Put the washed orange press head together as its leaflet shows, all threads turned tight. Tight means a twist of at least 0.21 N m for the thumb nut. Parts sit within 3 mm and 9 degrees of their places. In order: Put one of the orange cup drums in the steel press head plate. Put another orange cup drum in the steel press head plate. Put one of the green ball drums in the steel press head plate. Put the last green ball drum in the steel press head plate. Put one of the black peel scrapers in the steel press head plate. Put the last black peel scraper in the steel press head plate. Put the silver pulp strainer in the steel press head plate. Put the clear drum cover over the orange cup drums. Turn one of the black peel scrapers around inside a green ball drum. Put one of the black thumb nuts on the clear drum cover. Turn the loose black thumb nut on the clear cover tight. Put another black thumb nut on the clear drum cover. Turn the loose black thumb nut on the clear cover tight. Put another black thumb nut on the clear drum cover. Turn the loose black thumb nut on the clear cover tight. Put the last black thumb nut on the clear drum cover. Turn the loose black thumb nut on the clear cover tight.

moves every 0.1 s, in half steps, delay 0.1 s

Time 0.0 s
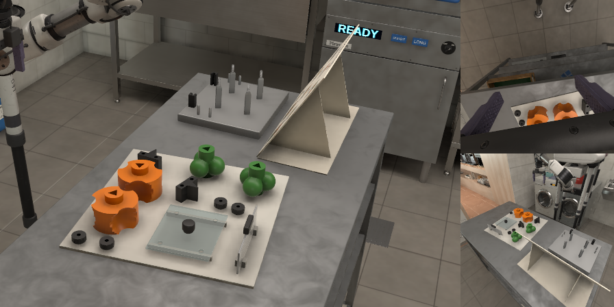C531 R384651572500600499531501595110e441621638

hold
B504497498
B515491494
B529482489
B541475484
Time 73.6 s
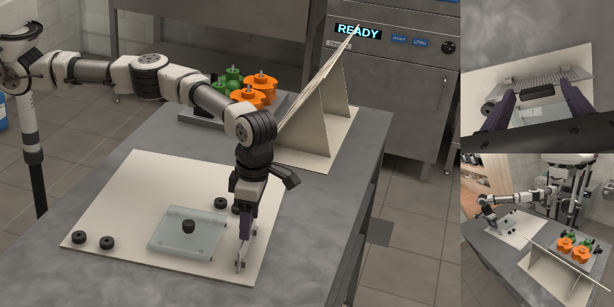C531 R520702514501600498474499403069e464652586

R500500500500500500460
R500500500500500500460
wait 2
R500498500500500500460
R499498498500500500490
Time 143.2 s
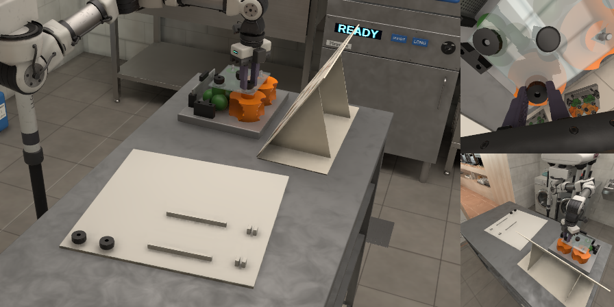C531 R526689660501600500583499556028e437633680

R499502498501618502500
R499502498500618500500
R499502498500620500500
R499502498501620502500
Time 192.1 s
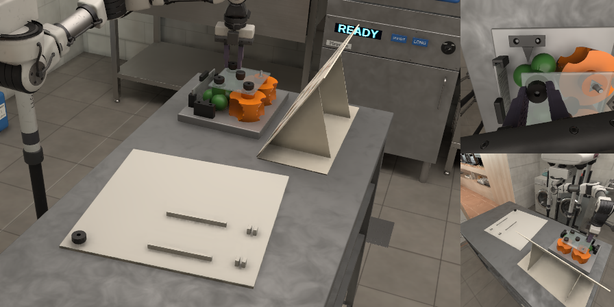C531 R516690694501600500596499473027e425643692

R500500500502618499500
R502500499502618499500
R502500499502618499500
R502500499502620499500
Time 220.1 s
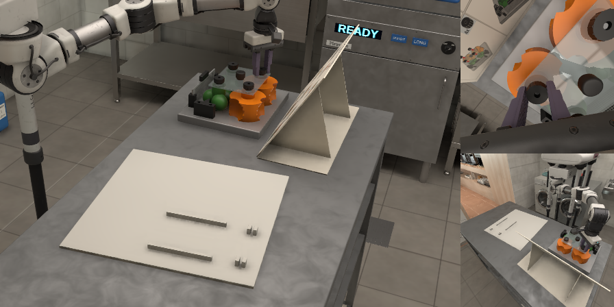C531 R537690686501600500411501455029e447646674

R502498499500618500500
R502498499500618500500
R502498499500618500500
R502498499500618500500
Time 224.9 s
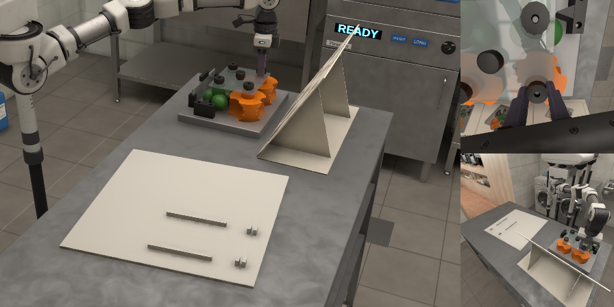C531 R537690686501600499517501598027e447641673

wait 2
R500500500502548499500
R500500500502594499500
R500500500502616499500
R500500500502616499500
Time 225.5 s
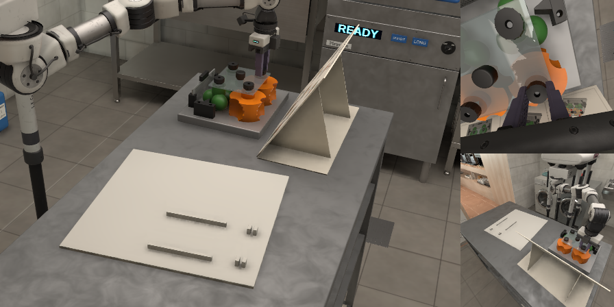C531 R537690686501600499556500583027e447642673

R500500500500618500500
R500500500500618500500
R500498500499618498500
R500498500499618498500
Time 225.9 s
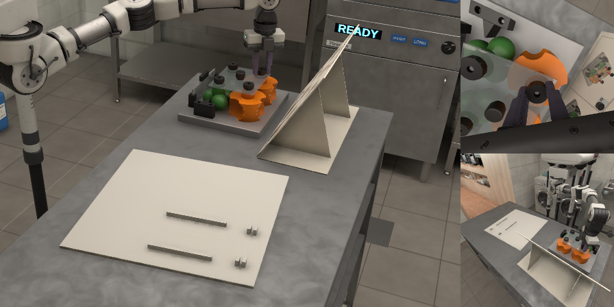C531 R537690685501600500599499515027e447643673

R500498500499618498500
R502498499499618498500
R502498499499618498500
R502498499499618498500
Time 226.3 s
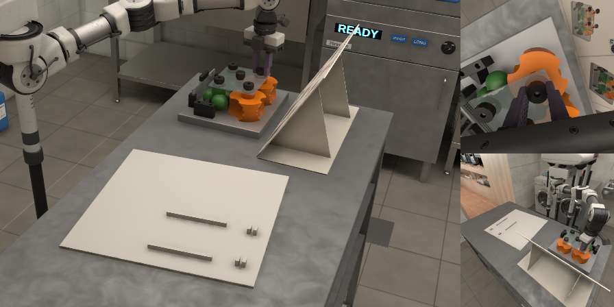C531 R536690686501600500577499436027e447644674

R502498499499618498500
R502498499500618500500
R502498499500618500500
R502498499500618500500
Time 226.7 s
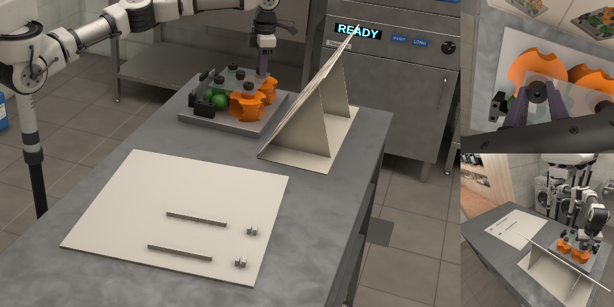C531 R536690686501600500505500400027e447645674

R502498499500618500500
R502498499500620500500
R502498499500620500500
R502498499500618500500
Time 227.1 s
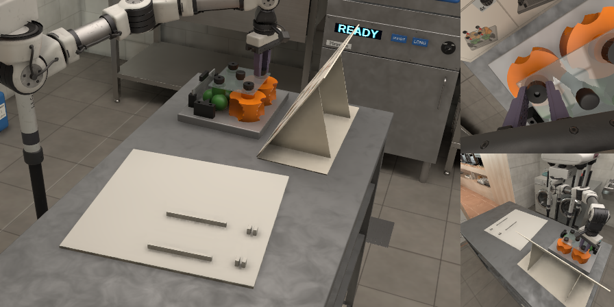C531 R536690686501600500429501430027e447645675

R502498499500618500500
R502498499500618500500
R501498497500618500500
R501496497500618500500
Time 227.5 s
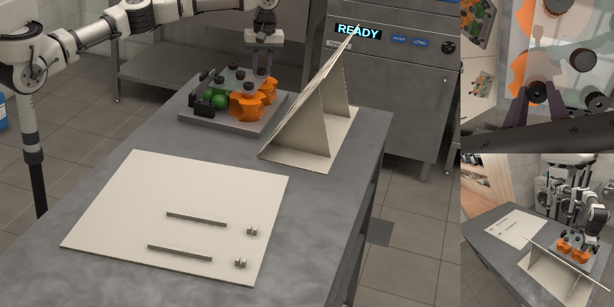C531 R537691686502600500400502506027e447646675

R501496497500618500500
R502496499500618500500
R502496499500618500500
R502496499500610500510
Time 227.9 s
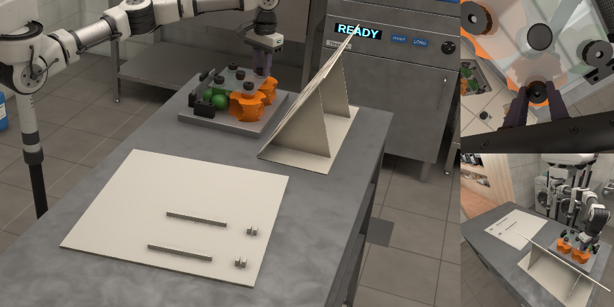C531 R537691686501600499437501578027e447647675

R502496499502572499500
R500496500502530499500
hold
hold
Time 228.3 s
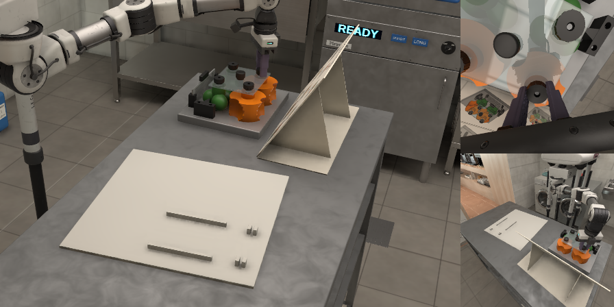C531 R537690686502600500476501597034e447647675

R500500500
R500502500500492500500
R500502500500454500500
R500500500500410500500
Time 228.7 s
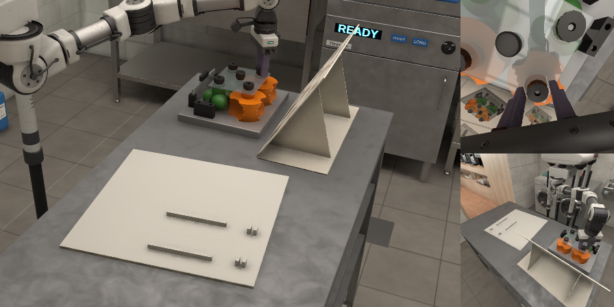C531 R537690686502600500471501596037e447647675

R500500500500386500500
R500500500498382501500
R500500500498384501500
R500500500500384500500
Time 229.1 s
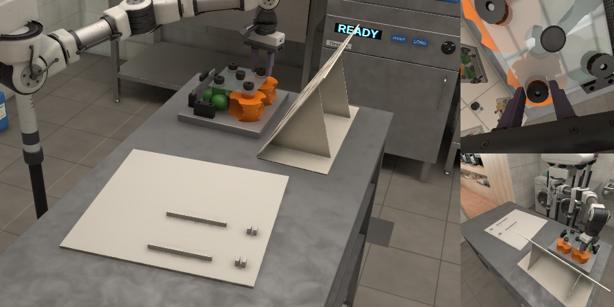C531 R537690686501600500412501547037e447646674

R500500500500382500500
R500500500500382500500
R500500500500382500500
R500500500500382500500
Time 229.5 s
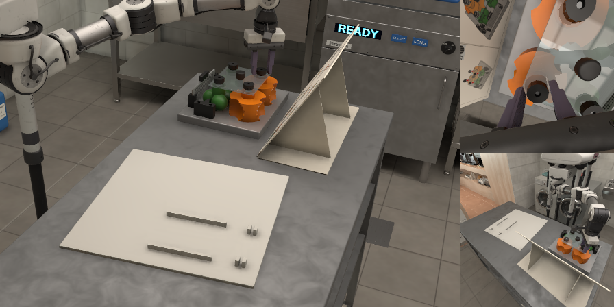C531 R537690686501600500406501466037e447646674

R500500500500382500500
R500500500500390500500
R500500500500428500500
hold
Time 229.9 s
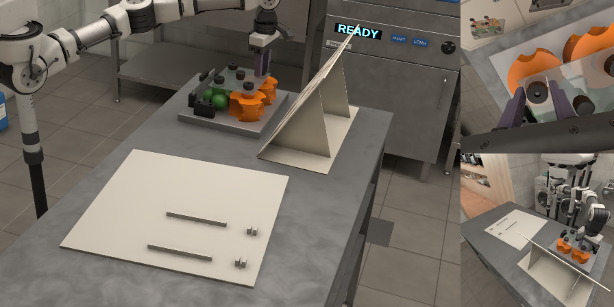C531 R537690685501600500458500409037e447645674

hold
R500500500500500500486
hold
hold
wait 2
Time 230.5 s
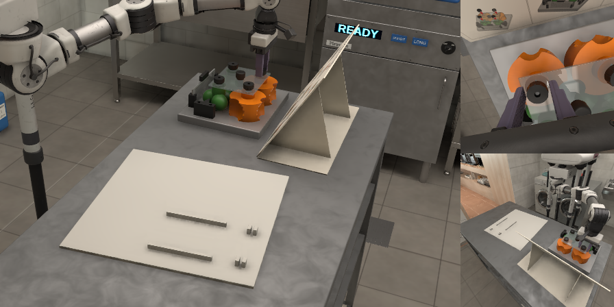C531 R537690686501600500463500407030e447645674

hold
hold
R500500500500500500493
R500500500500500500504
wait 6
R500500500500542500500
R500500500500582500500
R500500500500602500500
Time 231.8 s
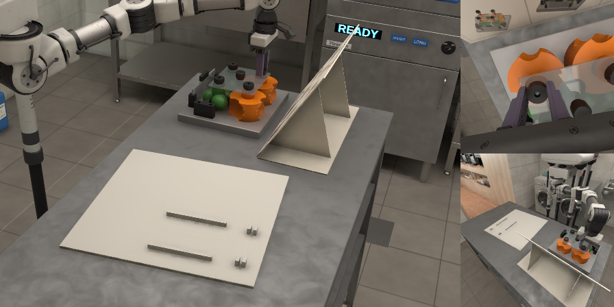C531 R537690685501600500454500411028e447645674

R500500500500602500500
R500500500500602500500
R500500500500602500500
R501500502500604500500
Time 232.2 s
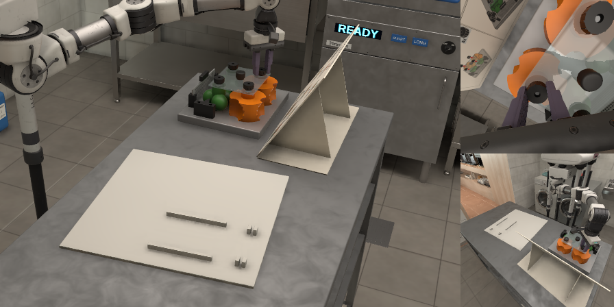C531 R537690685501600500407501464028e447646674

R501500502500604500500
R501500502499602498500
R502498499500602500500
R502498499500604500500
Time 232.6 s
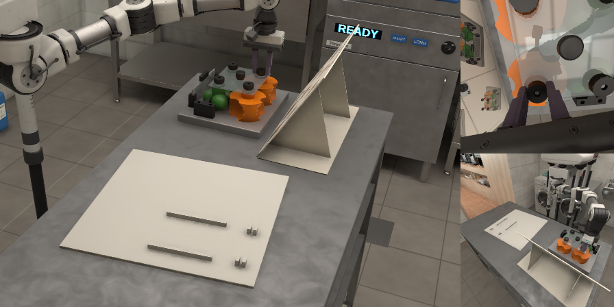C531 R536690686501600500406501535028e447646675

R502498499500598500504
R502498499500566500500
hold
hold
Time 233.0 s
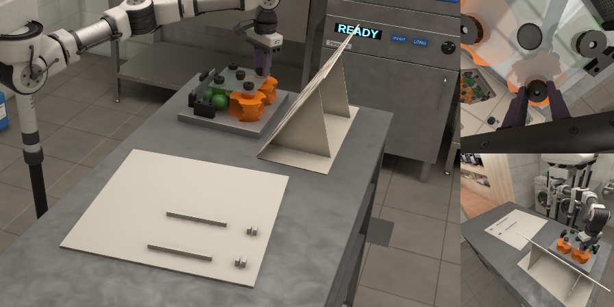C531 R537690686501600500443501582029e447647674

hold
hold
hold
R499500498500504500513
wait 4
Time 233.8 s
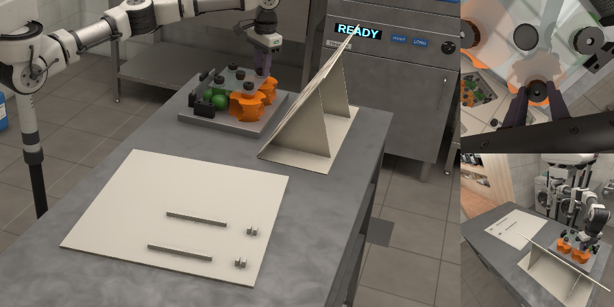C531 R537690686501600500446501584029e447647674

hold
R499486503
R501464502
R493436498500500500508
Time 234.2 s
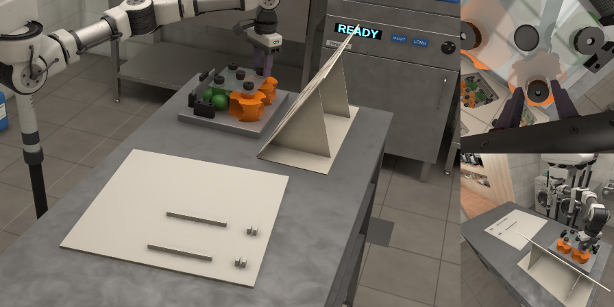C531 R537689686501600500447501584042e447646674

R482416492
R465414485500500500520
R447424477
R441444477500500500516
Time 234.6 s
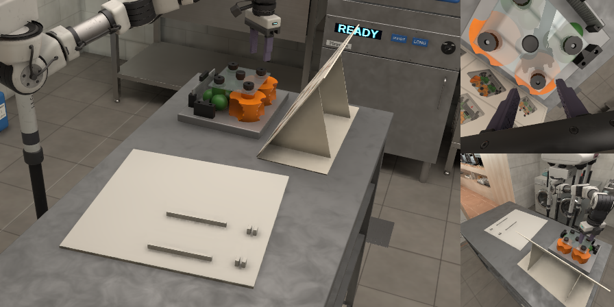C531 R533674684501600500447501585064e445639674

R450462480
R467480486
R487492494
R497498499
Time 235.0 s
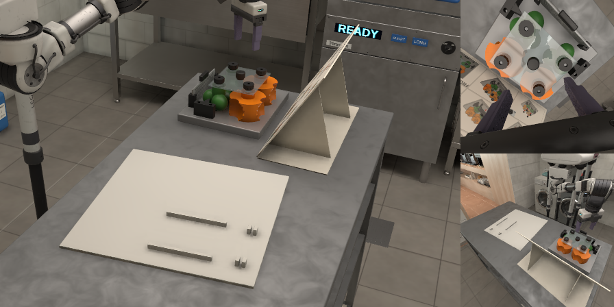C531 R523665680501600500447501585080e436634681

hold
hold
hold
hold
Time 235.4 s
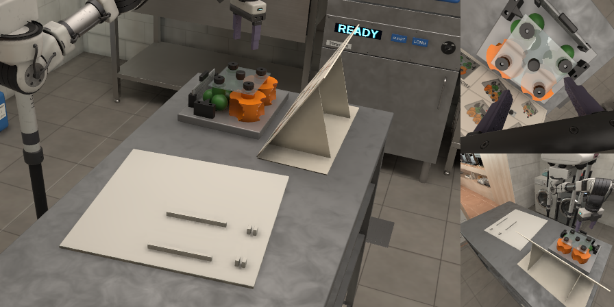C531 R523665680501600500447501585080e435633681

hold
hold
hold
hold
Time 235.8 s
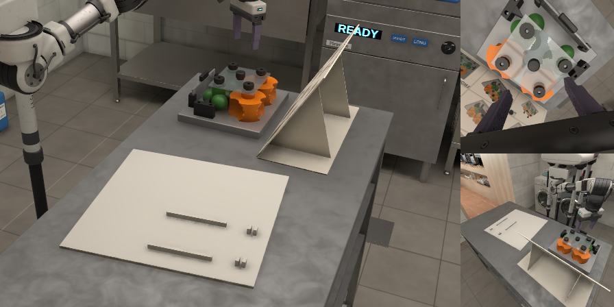C531 R523665680501600500447501585080e435634681

hold
hold
hold
hold
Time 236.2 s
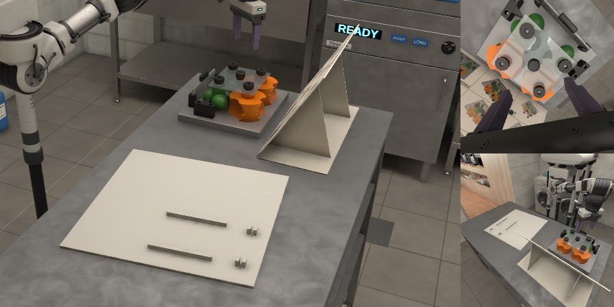C531 R523665680501600500447501585080e435634681

done
